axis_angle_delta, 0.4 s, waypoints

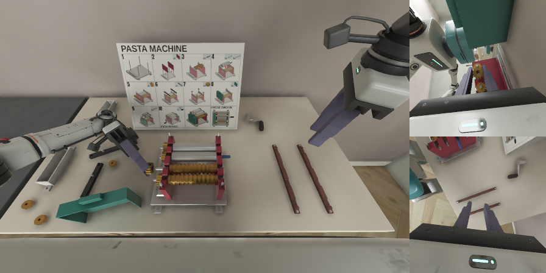R 360 -270 218, 0 -1 -100, 88 -48 0, 37. L 325 171 94, -71 -71 -4, 6 0 -100, 29. Base. Head 0 53. Camera 144 0 493, 60 0 -80, 0 -100 0

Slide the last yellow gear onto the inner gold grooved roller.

right position: 0.0 0.0 0.0
left position: -0.1 -0.6 0.0; rotation: 0.10 -0.08 0.99 0.5; gripper: 0.0
base: 0.0 0.0 0.0
head: -0.1 0.0
